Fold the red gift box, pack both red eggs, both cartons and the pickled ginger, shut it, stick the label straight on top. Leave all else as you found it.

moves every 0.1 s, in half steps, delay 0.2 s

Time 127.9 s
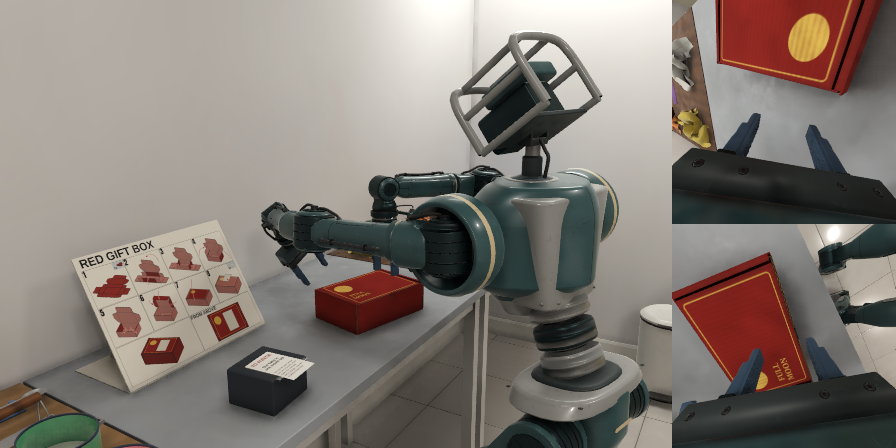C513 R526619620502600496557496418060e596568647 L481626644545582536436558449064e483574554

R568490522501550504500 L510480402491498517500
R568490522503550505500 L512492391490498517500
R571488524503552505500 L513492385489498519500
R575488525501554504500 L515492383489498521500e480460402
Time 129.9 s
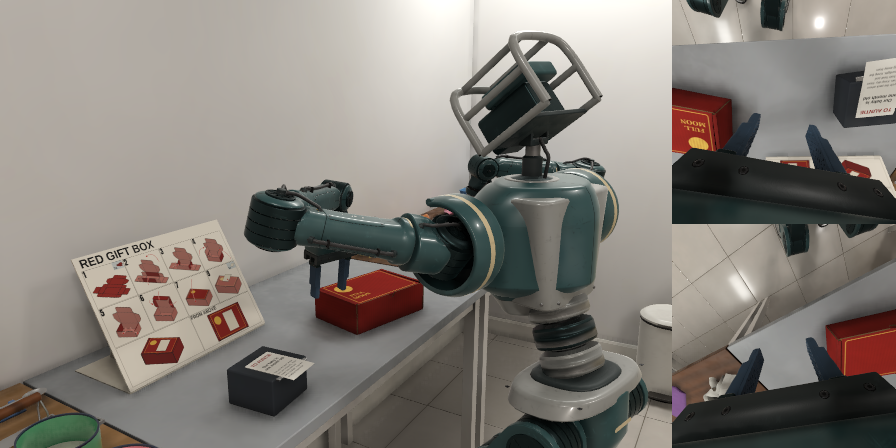C513 R586609640491599511423500436060e663565648 L489609559491599511423500436064e470551482

B495484531
B494479540
B492476548
B491472555
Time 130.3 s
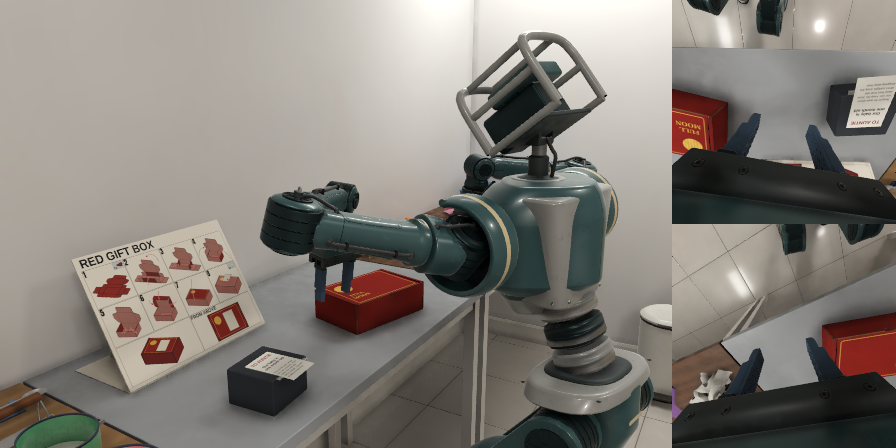C513 R583609641491599510428500430060e660565654 L493609554490599510428500430064e478551477

B491469561
B491466566
B490464570
B490463572
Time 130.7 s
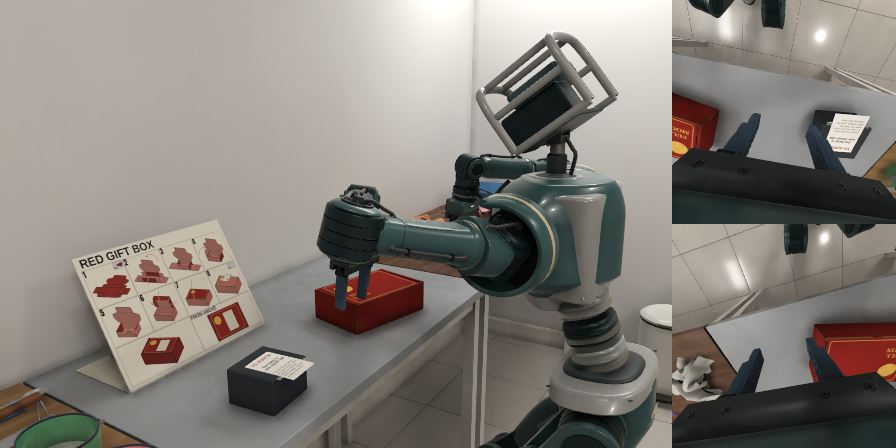C513 R576609643489599508442500419060e650565668 L503609541488599508441500419064e500551463

B490463573
L500500500 B490464572
B490464571
B490466567
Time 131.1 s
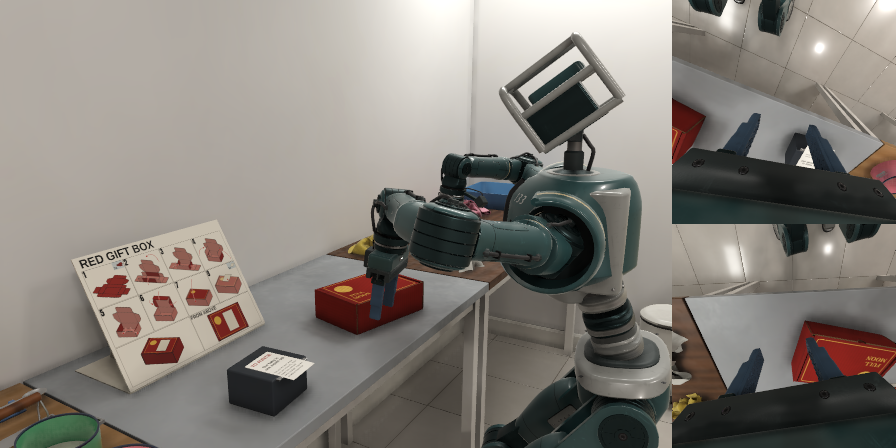C513 R567609644488599506461500408060e634565685 L518609528487599506461500408064e532551452

B491468562
B491471557
B492475551
B494479543
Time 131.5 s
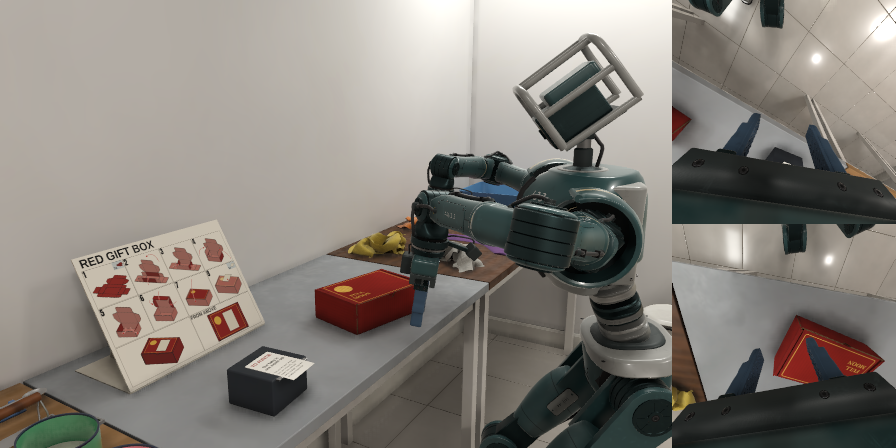C513 R559609643487599503481500402060e615565697 L534609520486599503480500402064e564551448

B495483534
B496488524
B497493514
B499497505
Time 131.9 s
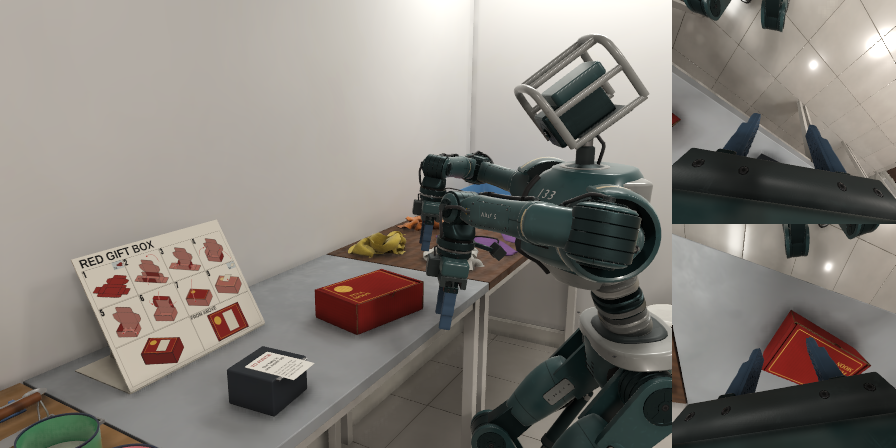C513 R554609641486599501492500400060e602565702 L543609517486599501492500400064e585551448

hold
hold
hold
L496500499498504502468
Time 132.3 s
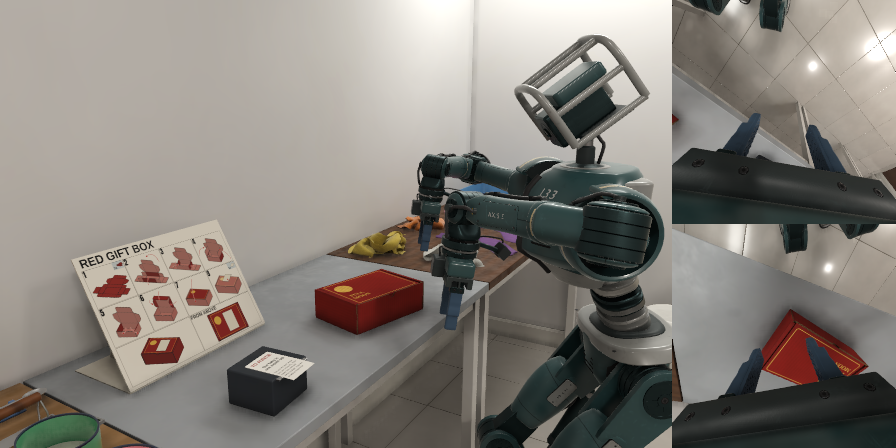C513 R553609641486599501494500400060e600565703 L546609516486599501494500400064e589551449

L470502498488520512500
L442504494478538523500
L430506494474546527500
L428504496472546528500
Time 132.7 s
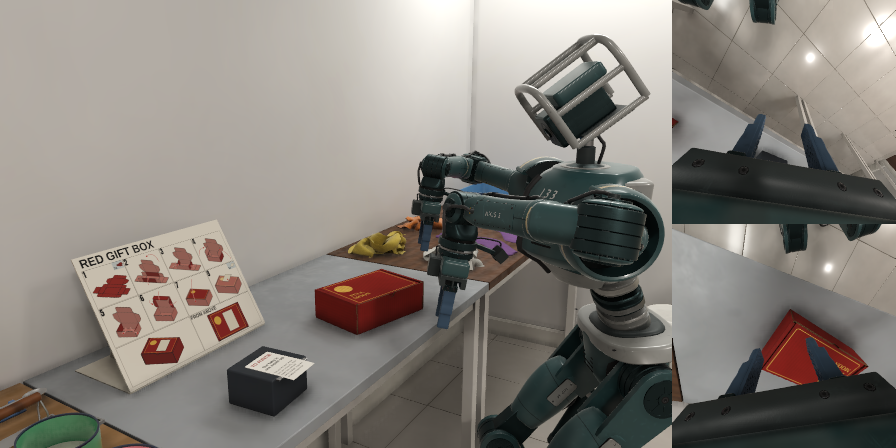C513 R553609641486599501494500400060e600565703 L543609516482598498487496401051e588551450

L428504496474546529500e482490514
L430504496474548529500
L430502498474548529500
L429502500472548528500
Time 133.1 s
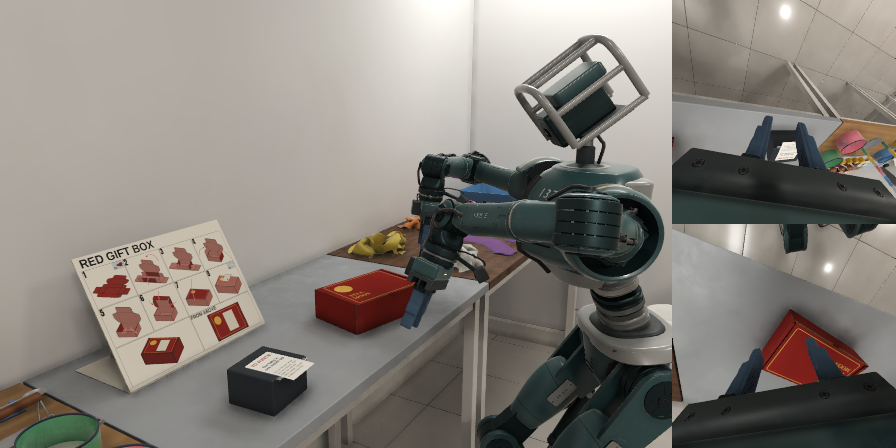C513 R553609641486599501494500400060e600565703 L525610514457589488455467417032e582549454

L429502500472546528500
L431502500474546529500e497528493
L433502502474548529500
L433502502474548529500e501530492
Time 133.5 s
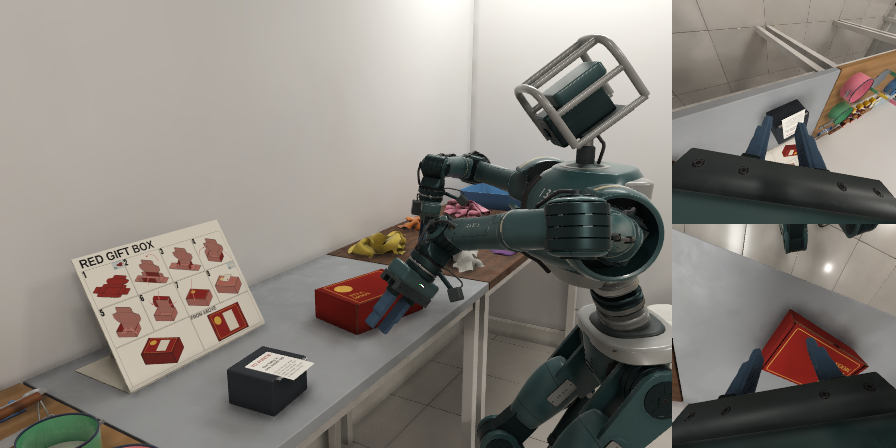C513 R553609641486599501494500400060e600565703 L509611514435575490440441446032e579550455

L433502504474548529500e504534488
L433502502476546529500e503528492
L433502502474546529500
L441502504476544525500
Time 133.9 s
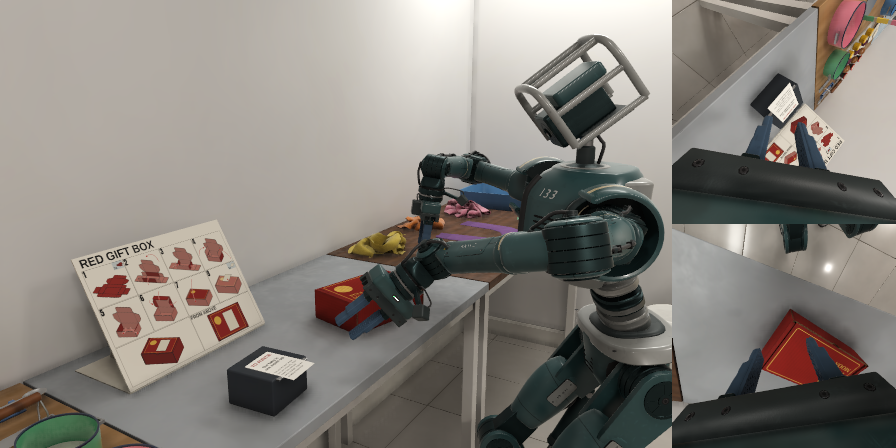C513 R553609641486599501494500400060e600565703 L494611515419559502442420483032e579557453

L465502503486528516500
hold
hold
hold
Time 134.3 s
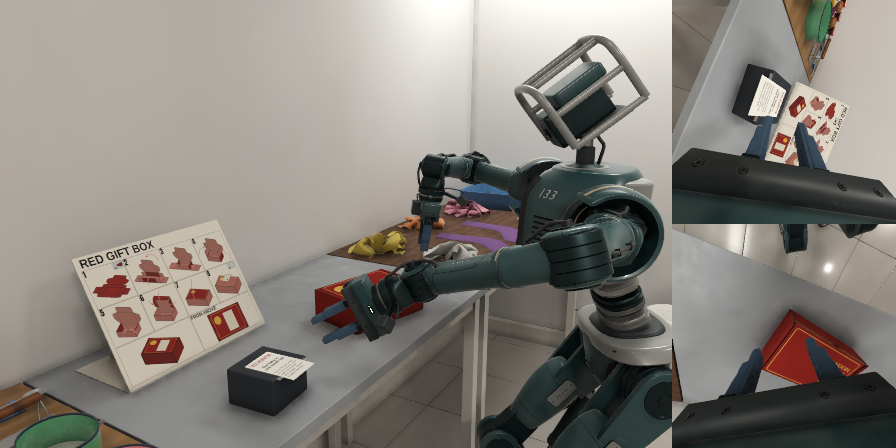C513 R553609641486599501494500400060e600565703 L484611515413547516454412509032e579560453

L496526497504498515500
L492552497506498531500
L495566495507498537500
L495564495508496542500e488582512
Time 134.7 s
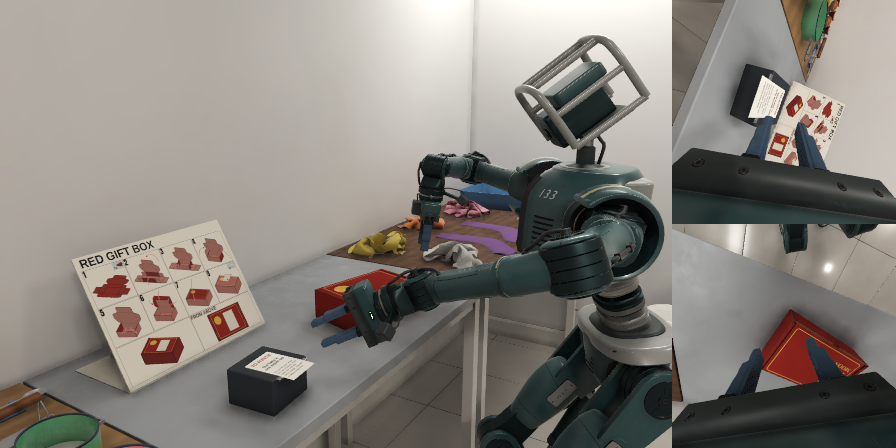C513 R553609641486599501494500400060e600565703 L484615515410540516461408508032e579563453

L492558499508498540500e481570521
L481540503506500527500
L473524504502500516500
L469508506
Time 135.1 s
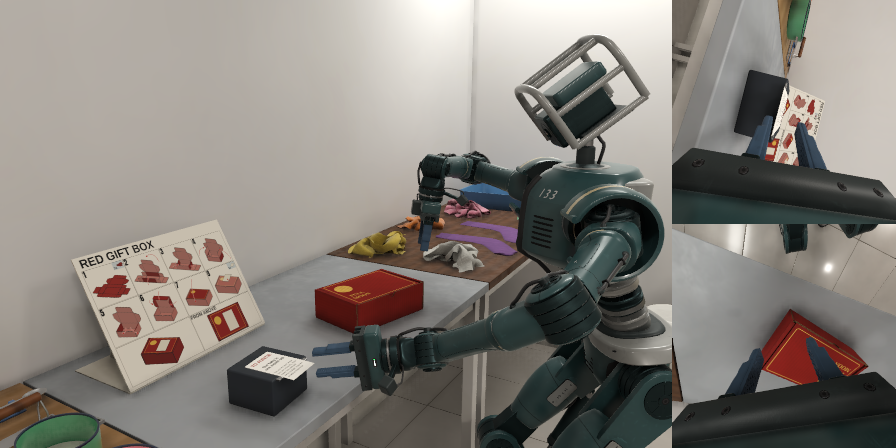C513 R553609641486599501494500400060e600565703 L482629514402512515488401502032e576581455

L473502504
L486500502
hold
hold
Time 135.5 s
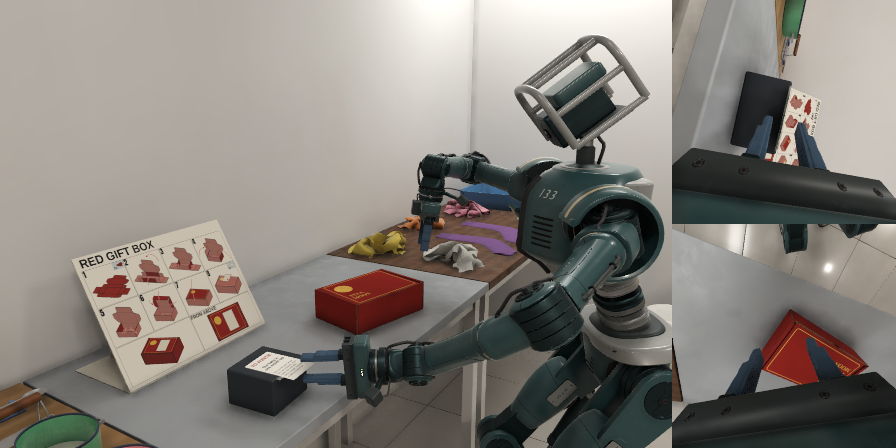C513 R553609641486599501494500400060e600565703 L475631515401507515493400501032e572585459

L500498500500500500468
hold
hold
hold
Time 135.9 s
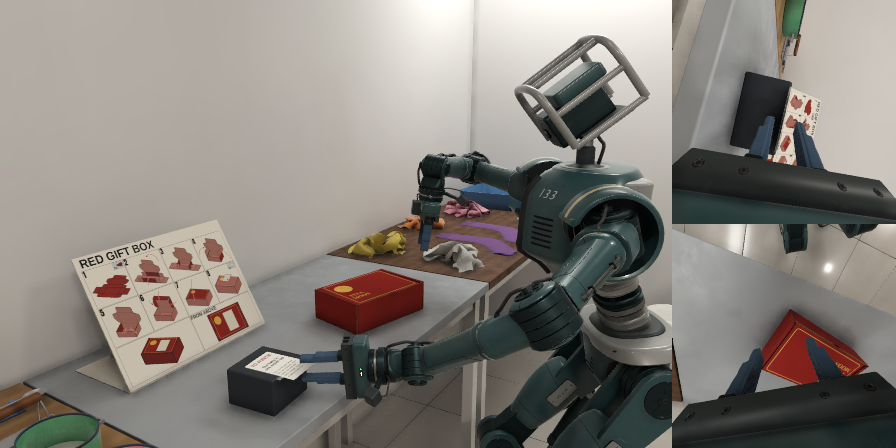C513 R553609641486599501494500400060e600565703 L475630515401507515493400501024e572585460

hold
hold
hold
hold
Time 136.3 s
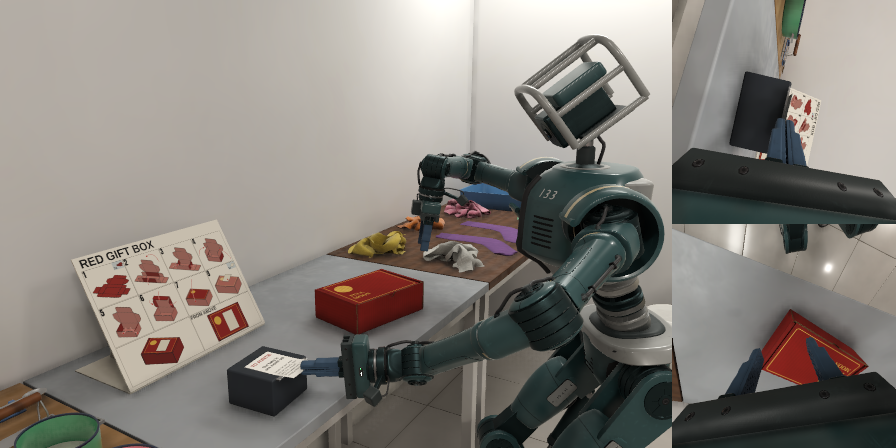C513 R553609641486599501494500400060e600565703 L475630515401507515493400501000e572585460

L502494500
L504476499501500496500
L510458497501500494500
L517446496499500492500
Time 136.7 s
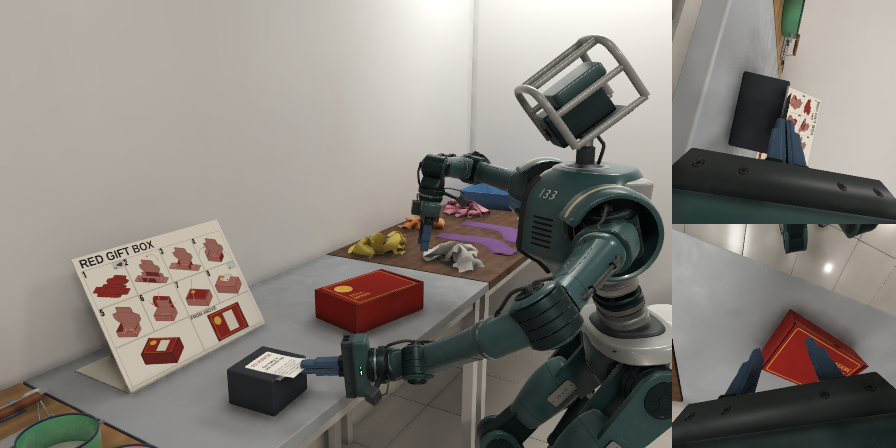C513 R553609641486599501494500400060e600565703 L475629515401507515493400502000e572585459

L516454498499500490500
L510474499499500494500
hold
hold
